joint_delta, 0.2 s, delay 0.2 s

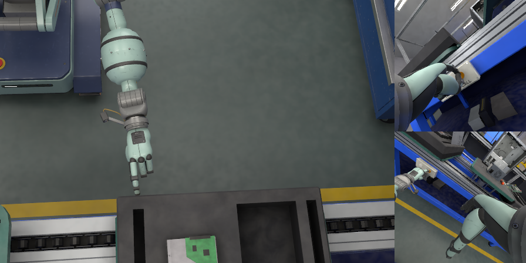R joints 103 11 -92 115 -115 94 -76, 449 64 772, 0 0 -100, 100 0 0, 96, tips 15 -12 123, 21 106 124, 4 106 125, -13 107 122. L joints 36 17 -5 45 9 5 8, 786 396 531, 74 11 -66, -66 -9 -75, 0, tips 32 -78 94, 29 -108 120, 5 -40 64, -10 -38 59. Torso joints 125. Camera 1106 408 1849, -32 11 -94, 7 99 9

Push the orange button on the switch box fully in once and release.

R500500500501500500500500 L323505570769497393493500t501500500i500499501m500500501r500501501
